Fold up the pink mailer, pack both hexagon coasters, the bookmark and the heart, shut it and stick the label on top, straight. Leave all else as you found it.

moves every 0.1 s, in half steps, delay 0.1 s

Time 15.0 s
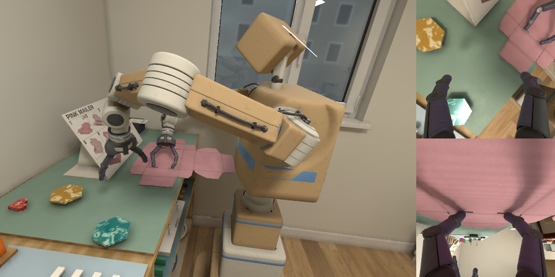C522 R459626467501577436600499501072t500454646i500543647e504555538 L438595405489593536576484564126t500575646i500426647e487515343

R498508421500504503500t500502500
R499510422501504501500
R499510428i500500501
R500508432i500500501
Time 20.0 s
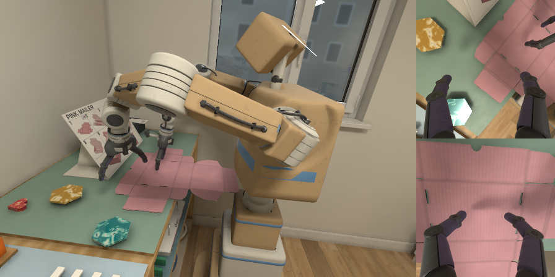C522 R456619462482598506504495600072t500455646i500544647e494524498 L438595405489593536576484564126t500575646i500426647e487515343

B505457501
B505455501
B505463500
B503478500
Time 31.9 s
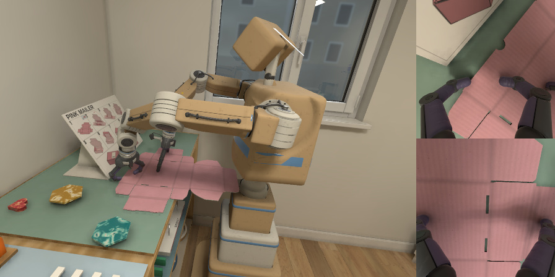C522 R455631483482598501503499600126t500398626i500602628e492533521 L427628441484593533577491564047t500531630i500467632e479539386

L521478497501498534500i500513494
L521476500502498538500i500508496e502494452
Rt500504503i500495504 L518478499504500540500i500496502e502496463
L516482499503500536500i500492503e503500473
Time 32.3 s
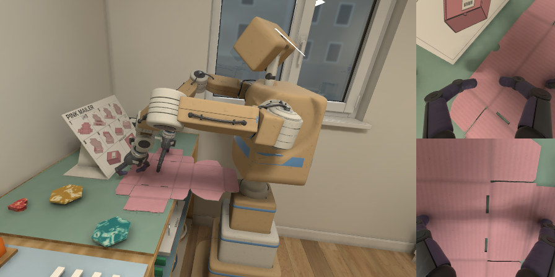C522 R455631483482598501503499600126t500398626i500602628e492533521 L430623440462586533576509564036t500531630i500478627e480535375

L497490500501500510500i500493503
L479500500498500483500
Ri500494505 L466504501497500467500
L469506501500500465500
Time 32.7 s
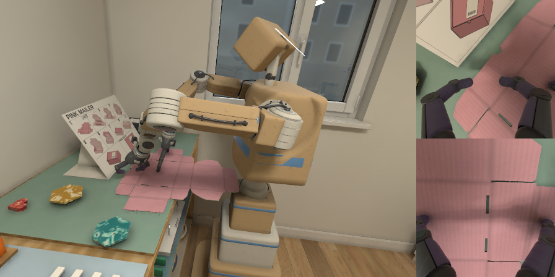C522 R455631483482598501503500600126t500398626i500603628e492533521 L429622440455582534575515564043t500531630i500471630e480534374

Ri500493505 L479512500500500465500
L486520499499500463500
L490524498497500464500
Ri500493505 L493520501497500467500
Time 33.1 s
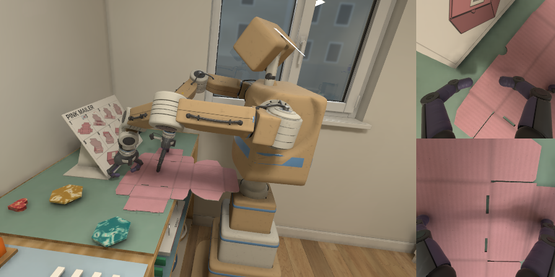C522 R455631483482598501503500600126t500398626i500603628e492533521 L424625441480592534577493564044t500531630i500470631e479538383

L497510503499500482500
Rt500504504 L500500503
L500498497500498500500
Rt500505504i500493505
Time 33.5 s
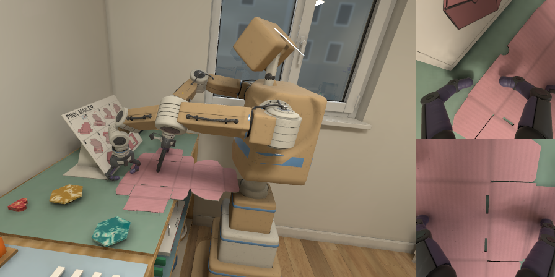C522 R455631483482598501503499600126t500398626i500602628e492533520 L423628441491594533575485564044t500531630i500470631e481544395

hold
L503500497500500500500
L504506496
L509512495
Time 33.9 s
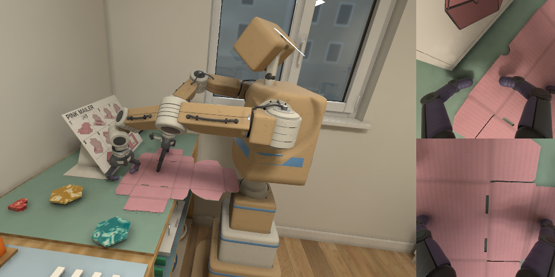C522 R455631483482598501503499600126t500398626i500602629e492533521 L423628441491594533575485564044t500531630i500470631e481544396

L513510496
Rt500506504 L519506497
L520504498
L519504497
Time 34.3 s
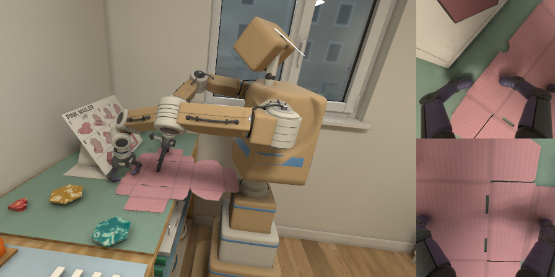C522 R455631483482598501503499600126t500398626i500602629e492533520 L425629440490594533575485564044t500531630i500470629e480543393

L517504498
L516504496i500500502
L516504496
L513502496
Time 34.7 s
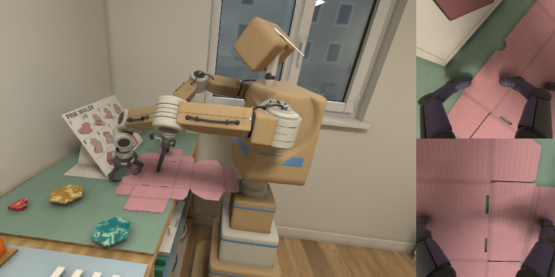C522 R455631483482598501503499600126t500398626i500602628e492533521 L426629441490594533576486564047t500531630i500467631e480542390

L512502495i500504501
L509500495i500505500
Li500506499
Rt500506505 L509502495i500507499
Li500508498
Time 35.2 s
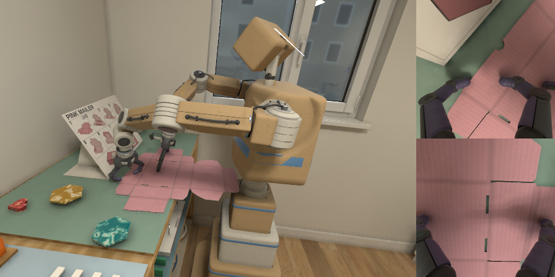C522 R455631483482598501503499600126t500398626i500602628e492533521 L427628441490594533576485564048t500531630i500466632e480541390

hold
Li500509497
Li500510497
L512502495
Rt500507505 L513498494501498507500i500511496
L514490495501498518500i500512496
L517482495500498527500i500512495
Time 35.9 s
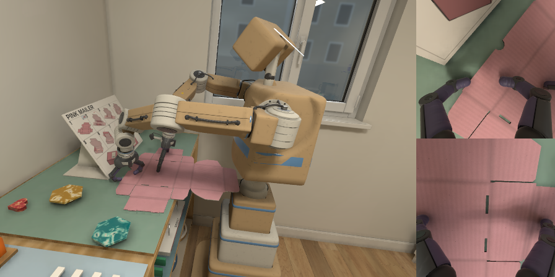C522 R455631483482598501503499600126t500398626i500602628e492533521 L427628441486593534576488564048t500531630i500466632e479541388

L520480495501496531500i500513495
L523478498503498536500i500514494
L524480500501498537500
L518478499501498540500i500497501
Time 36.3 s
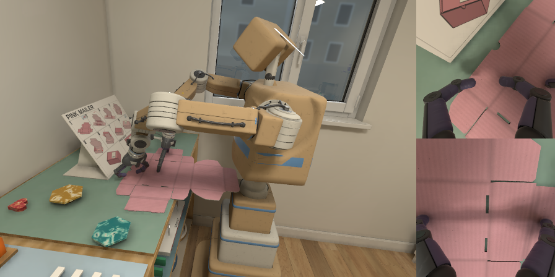C522 R455631483482598501503499600126t500398626i500602628e492533521 L430624440465587534577506564037t500531630i500478628e480537376

L514484501501500534500i500492503
L497490500501500510500i500492503
L476498500501500483500
L466504501500500467500
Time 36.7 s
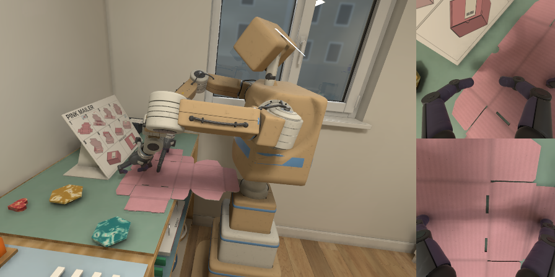C522 R455631483482598501503499600126t500398626i500602628e492533521 L431621440451580534574519564042t500531630i500472630e480535372

L467506503499500463500
L476512500497500464500
L484518501497500464500
L490524498497500464500
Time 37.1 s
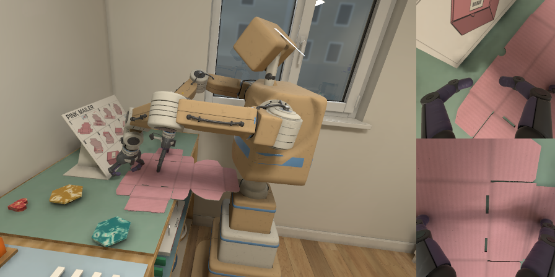C522 R455631483482598501503499600126t500398626i500602628e492533521 L425623440471590533576501564043t500531630i500471630e479537380

L494520500500500467500
L496508501501500480500
L499500501
hold
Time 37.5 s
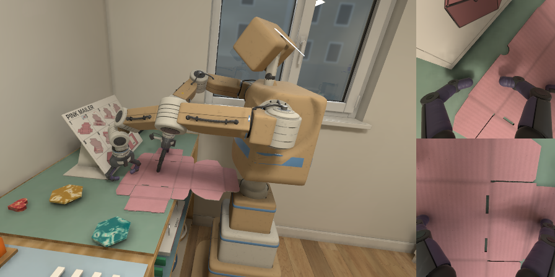C522 R455631483482598501502499600126t500398626i500602628e492533521 L424628440491594533575484564044t500531630i500471630e480544395

hold
Rt500507505 L506506497500498500500
L510512496
L514512495500498500500
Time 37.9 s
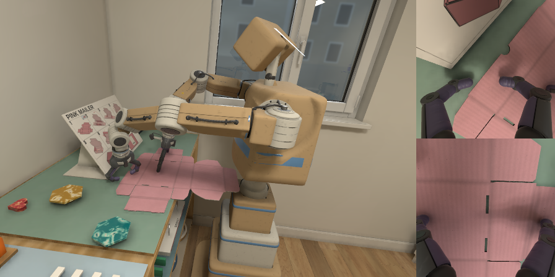C522 R455631483482598501503499600126t500398626i500602628e492533521 L424629440491594533575484565044t500531630i500471630e481544395

L517506495i500499501
Rt500508506 L519504497
L517504498i500499502
L517504498
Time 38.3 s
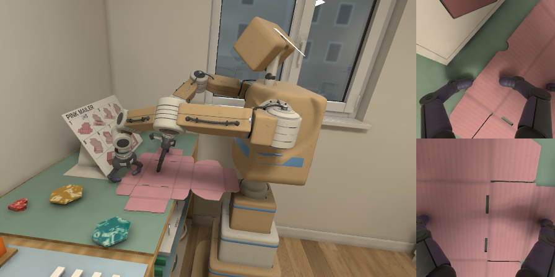C522 R455631483482598501503499600126t500398626i500602628e492533521 L426629440490594533575485565044t500531630i500470629e480543391

L517504498
L516504496i500501502
L512502495
L512502495i500504501
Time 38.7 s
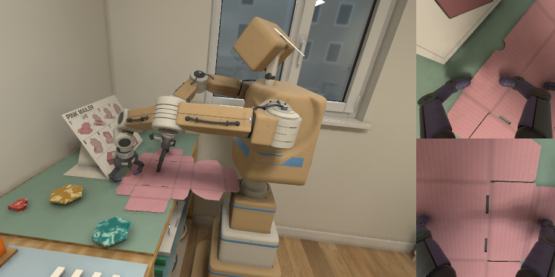C522 R455631483482598501502499600126t500398626i500602628e492533521 L427628441490594533575485565048t500531630i500466631e480542389

L509502495i500505500
L509502495i500506499
Li500507499
Li500508498
hold
Li500509498
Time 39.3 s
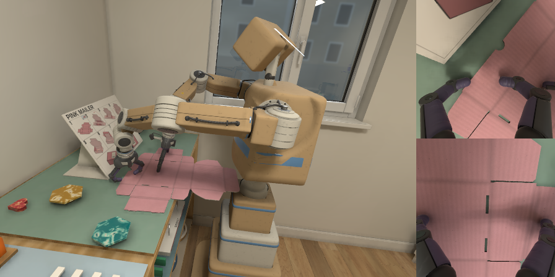C522 R455631483482598501502499600126t500398626i500602628e492533521 L427628440490594533575485564048t500531630i500466632e480542389

Li500509497
Li500510497
L510500496500498500500i500510496
L512498495500498503500i500511496
L512498495500498506500
L510496496500498506500i500512495
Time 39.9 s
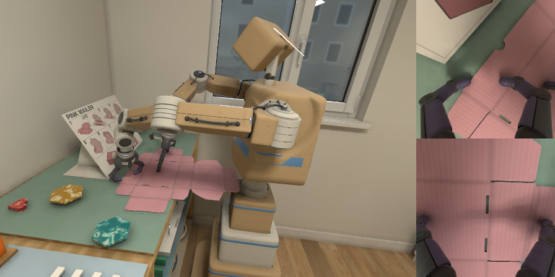C522 R455631483482598501502499600126t500398626i500602628e492533521 L427628440488594533575487564047t500531630i500467632e479541388

L510494496498498504500
L511494498500498503500i500513494
hold
L510500496500498500500i500514494
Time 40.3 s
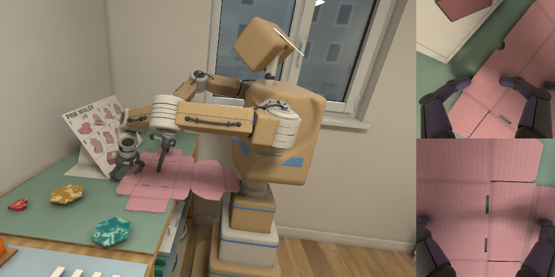C522 R455631483482598501502499600126t500398626i500602628e492533521 L427627440485593533576490564047t500531630i500467632e479540385

Li500514493
Rt500509506 L511500498i500514493
Li500514493
L513498496500498503500i500514493
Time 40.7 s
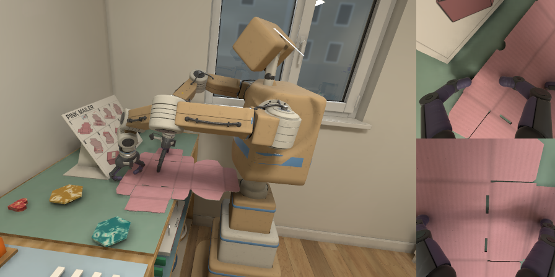C522 R455631483482598501502500600126t500398626i500602628e492533521 L427627440484593533576490565046t500531630i500468631e479540384

R504522504 L514494498500498508500i500515493
Rt500509507 L514492498499498511500
L514492498501498513500i500515492
L517490498499498514500
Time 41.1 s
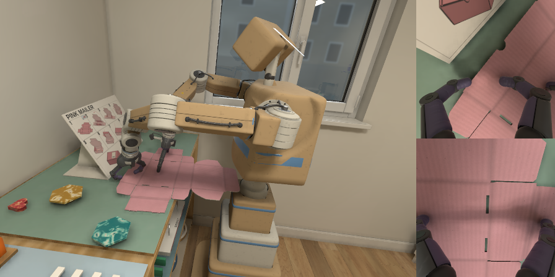C522 R455631483482598501502500600126t500398626i500602628e492533521 L427626440477591533576495565046t500531630i500468631e479539381

Rt500509507 L517490498501498516500
L517490498501498516500i500516492
L518490499501498516500
L516492499
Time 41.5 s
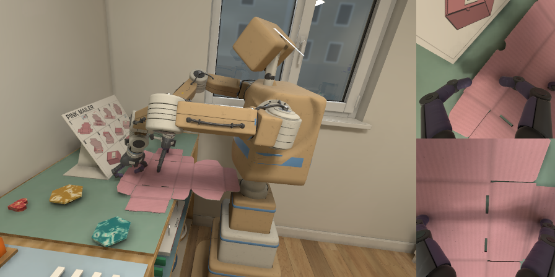C522 R455631483482598501502499600126t500398626i500602628e492533521 L428624440466588534576504565045t500531630i500469631e479537376

L514496501500500503500
L511500501
Li500516491
L511500501500498500500
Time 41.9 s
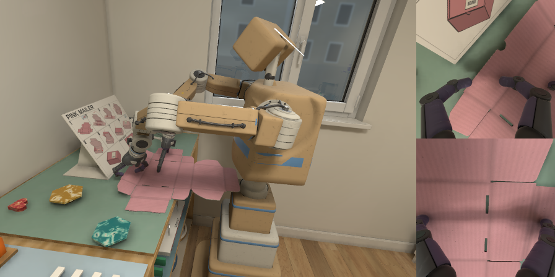C522 R455631483482598501502499600126t500398626i500602628e492533521 L428623440463587534576507565045t500531630i500469631e480537374

L517496501500498508500e501508489
Rt500510507 L520492501501498516500i500516492e501506483
L523492501501500518500
L523494501501500518500
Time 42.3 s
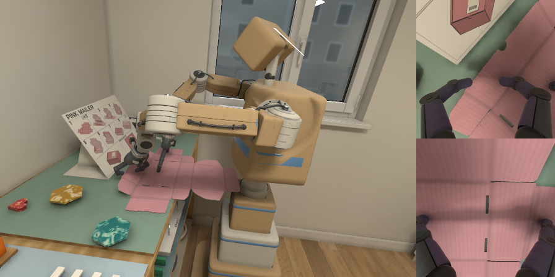C522 R455631483482598501502499600126t500398626i500602628e492533521 L429622440458584533575512565045t500531630i500470630e480537372

L524494500501500518500
L524494500501500518500
L520498501499498511500
hold
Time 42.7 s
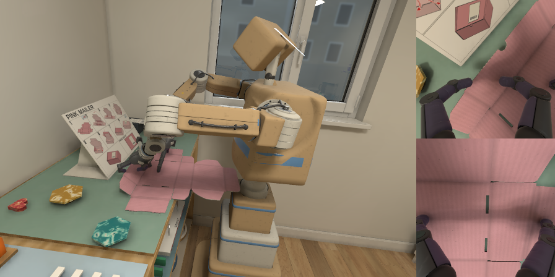C522 R455631482482598501502499600126t500398626i500602628e492533521 L431620440445577534573523565045t500531630i500470630e480537369

hold
L517502501500500506500i500516493
L521500500501500513500
L524500500502500517500
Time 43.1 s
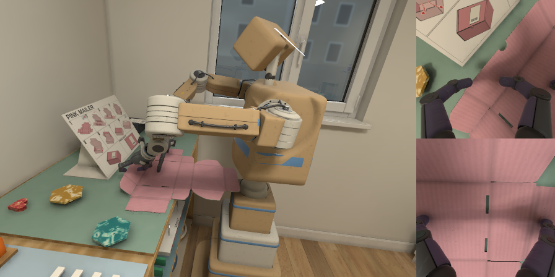C522 R455631482482598501502499600126t500398626i500602628e492533521 L431619440443575533572525565044t500531630i500470630e480537369

L523500501502500517500i500516493
L523502501501500516500
L521502502499500511500
L506504503500500492500i500516493
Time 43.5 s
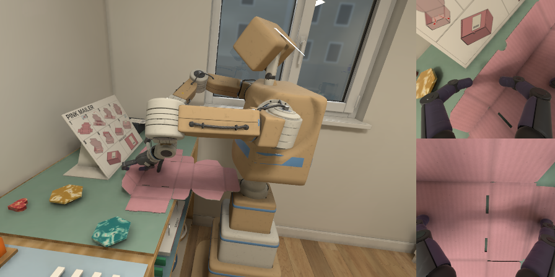C522 R455631482482598501502499600126t500398626i500602628e492533521 L433618439433566534567535565044t500531630i500470630e480538368

L489504502500500470500
L474504502499498460500
L466498501499498460500i500499501
L470502500500498459500i500489506
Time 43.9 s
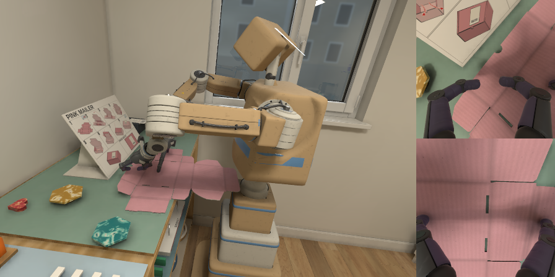C522 R455631482482598501502499600126t500398626i500602628e492533521 L430619440446578533573522565030t500531630i500484624e480537369

Rt500510508 L476506500499500457500i500487506
L482512501498500459500
L486518502499500460500i500495501
L487532501499500460500
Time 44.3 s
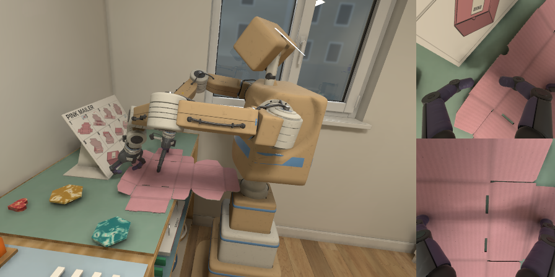C522 R455631483482598501502499600126t500398626i500602629e492533521 L426621440471590533576501565042t500531630i500472630e479536377

Rt500511508i500494505 L489540499499500460500
L493526501500500476500
hold
hold
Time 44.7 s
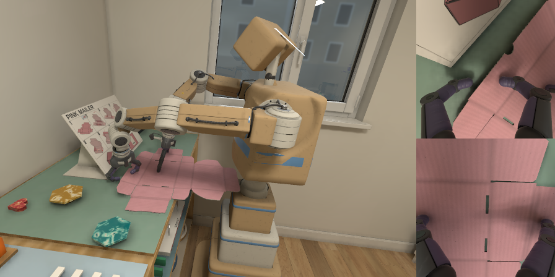C522 R455631482482598501502500600126t500398626i500603628e492533521 L424628440491594533574484565044t500531630i500470630e480544394

Ri500493506
hold
hold
L506506497500498500500t500499501
Ri500492507 L510512496
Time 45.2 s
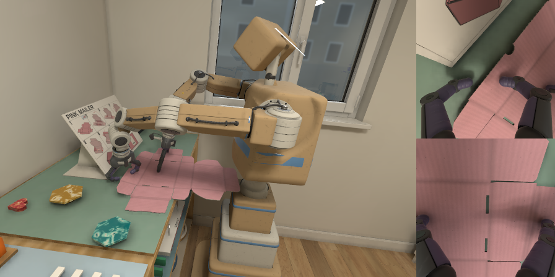C522 R455631482482598501502500600126t500398626i500603628e492533521 L424628440490594533574485565044t500531630i500470630e480544394

L519512494
L524506497
Ri500491507 L528504498
L527502500i500500501
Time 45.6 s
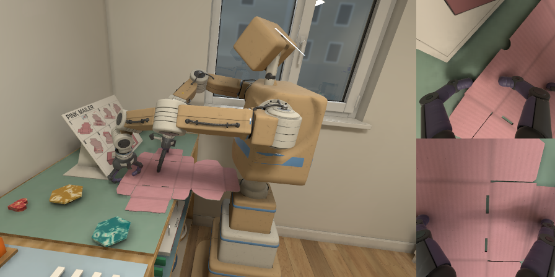C522 R455631482482598501502500600126t500398626i500603628e492533521 L427629439490594533574485566044t500530630i500469630e480544390

L526500498498500504500i500502501
L523492498499498511500i500504501
Ri500491507 L521480500500498521500i500504501
L523468501502500526500t500501500
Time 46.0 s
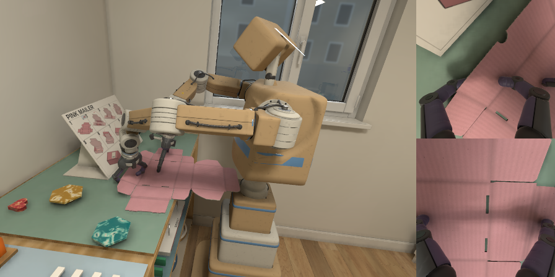C522 R455631482482598501502500600126t500398626i500603628e492533521 L431628439484593532574489566045t500530630i500469631e479541383

L530462500502500523500i500503500
Ri500490507 L538462500501500516500i500504499
Rt500511508 L544466501501500510500
L547472501500500506500i500505498
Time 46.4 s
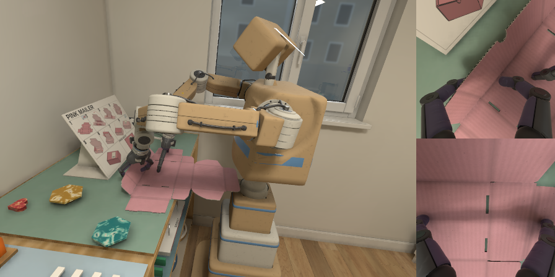C522 R455631482482598501502500600126t500398626i500603628e492533521 L436621439471590533575500566046t500530630i500467633e480537372

L552480501500500506500i500506497
L555490501500500506500i500507497
L554500500i500507496
L550508501500500503500i500507496
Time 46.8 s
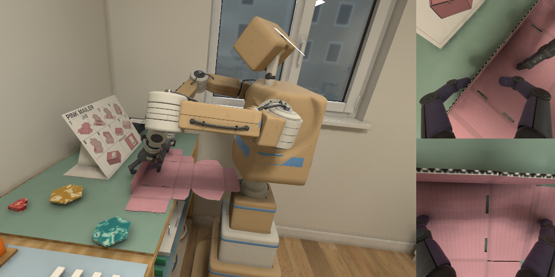C522 R455631482482598501502499600126t500398626i500602629e492533521 L444618439467589533575503566046t500530630i500468632e481534368

L542512502498500504500i500508496e500502503
L535514500e498502507
L524510500i500507497
L514508501500500500500
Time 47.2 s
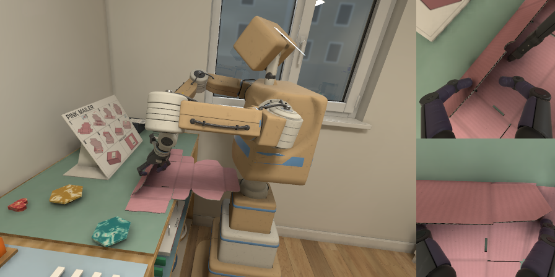C522 R455631482482598501502499600126t500398626i500602629e492533521 L453621439465588533575505566044t500530630i500470630e481534368

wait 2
Li500507498
Ri500492506
R504520504t500512510i500488508 L501498499500498494500
R504504504t500514511i500485509 L472470490500490479500
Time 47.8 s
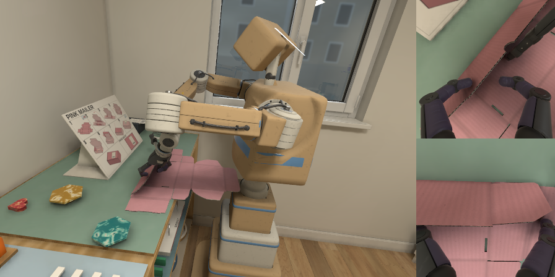C522 R455631482482598501502499600126t500398626i500602629e492533521 L453621439464587533575506566044t500531630i500470630e481534368

R504484504t500513511i500486509 L446440479503480462500
R501470504i500487508 L444426459506466454500i500504500
R503460506506502497500t500515511i500488508 L463434442509452454500i500501500
R507462510502500493500t500514509i500488508 L491458427509442462500i500499501
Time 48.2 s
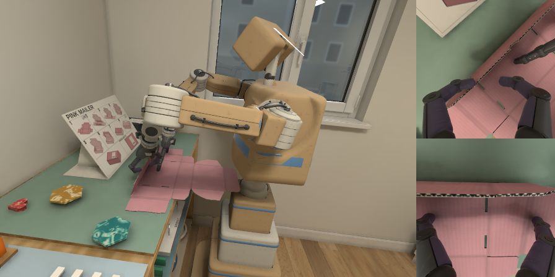C522 R455628483483598503503497600126t500407634i500590637e492531520 L445612435480593531565489575039t500531630i500475629e482529366

R505470517498498489500t500513508i500489507 L511478414510438469500i500495502
R502482520495498486500t500510506i500488506 L521488410508436473500i500495502
R501488518495496486500t500508504i500495503 L524490410508436473500i500496501
R502500514496498490500t500500501i500496502 L530492411508436471500
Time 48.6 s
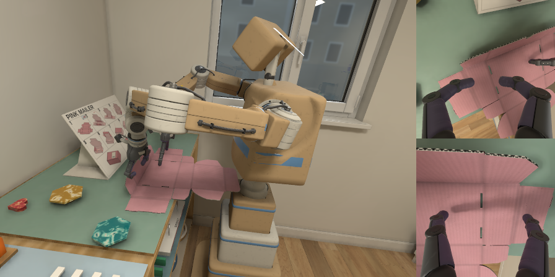C522 R455622485490599502502498600126t500423645i500577645e493527522 L445606418488594532524471593041t500530630i500472630e486528353

R504512507497498494500t500499500i500497501 L538494414511438471500
R504520504t500501500 L564498425515448472500i500499500
R503520503t500506502i500488504 L590504445522464477500
R504518502t500519505i500470505 L608512470525484483500
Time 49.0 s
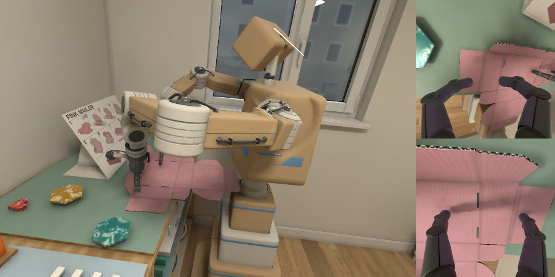C522 R455624487495600500500500600126t500425646i500572647e492529523 L453605401492593537478463590043t500531630i500471630e496532336

R504516502t500503501i500495501 L614516491526498487500
Rt500510503i500485503 L616520503529504487500
R503516503t500513503i500481504 L613524505530502486500
Rt500509502i500488503 L610532505535498476500
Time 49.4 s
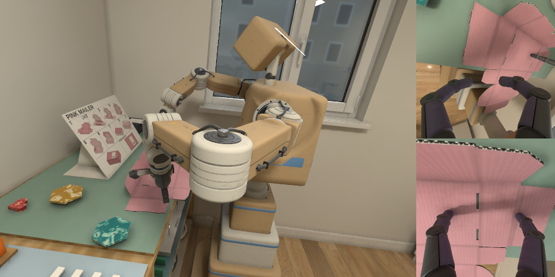C522 R455625487495600500500500600120t500430647i500566648e492530523 L473608397497586550468452581044t500531630i500470631e512539320

Rt500506501i500492502 L606540503540492466500
Rt500504500i500495501 L595546503543486455500
Rt500502501i500498501 L585550501543482450500
Rt500501500i500499500 L575554502544480447500
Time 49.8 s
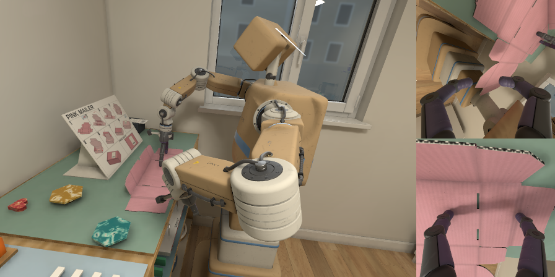C522 R455625487495600500500500600120t500430647i500567648e492530522 L495614399508571570454440566044t500531630i500470631e528546312

Ri500501500 L568556503542478445500
Rt500500499 L562556503539478445500e484544512
Ri500502500 L562554503539478445500
Rt500499500 L559552506539478445500
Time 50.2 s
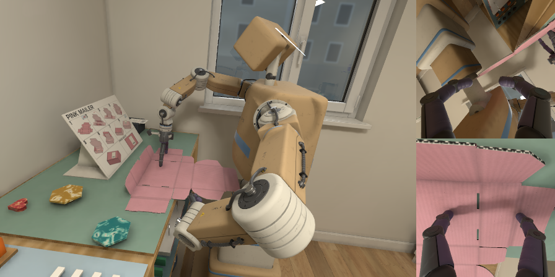C522 R455626487495600500500500600120t500430646i500567648e492530522 L512626400518537591421450536044t500531630i500470631e529554313

Ri500503500 L559552514537480445500
L553548538538486444500
L542538564538490447500
Rt500499500 L519522589530496456500
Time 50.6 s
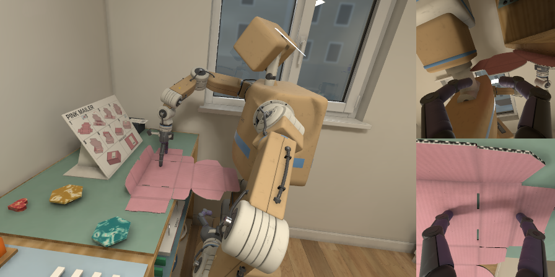C522 R455626487495600501500499600121t500430646i500568648e492530522 L523636403514503599403479515044t500531630i500470631e528573320

L495508605523502468500
L472494606512502484500
Ri500503499 L464486595
L473488560
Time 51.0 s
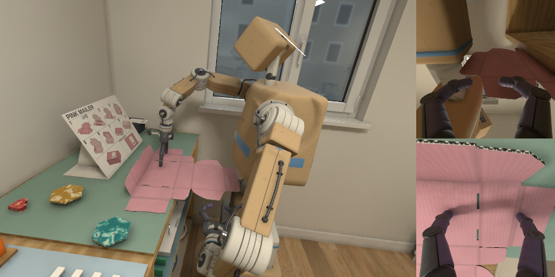C522 R455626487495600501500499600122t500429646i500568648e492530522 L523638422513482598401499513044t500531630i500470631e528591333

L490494525
L500498503
hold
hold
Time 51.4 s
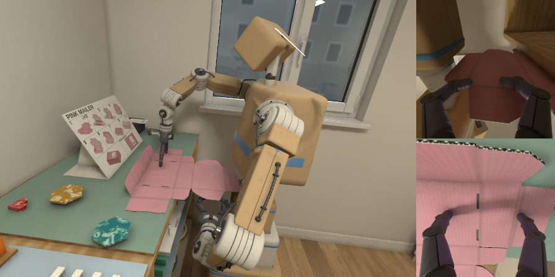C522 R455626487495600500500500600123t500429646i500569647e492530522 L519637429512483598401500512044t500531630i500470631e526593335

hold
L501498504
L500500506
hold
hold
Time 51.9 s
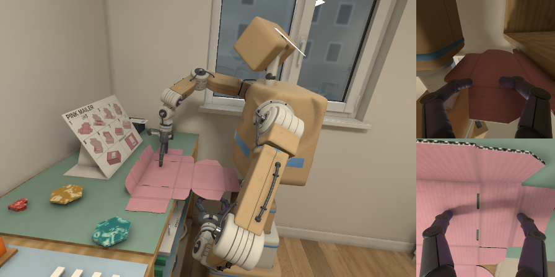C522 R455626487495600500500500600123t500429646i500569647e492530522 L519637430512483598401500512044t500531630i500470631e526593336

hold
L484490539
L474480570
L497468562
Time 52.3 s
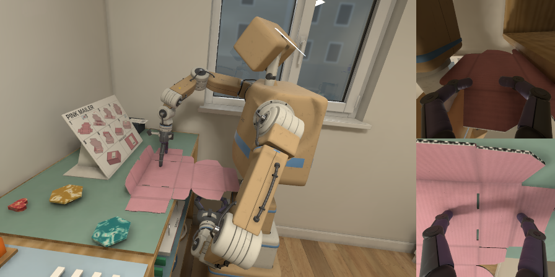C522 R455626487495600500500500600123t500429646i500569647e492530522 L516636434512482598401500512044t500531630i500470631e525593337

L533462524
L555462498
L560462491
L555454495499500499500
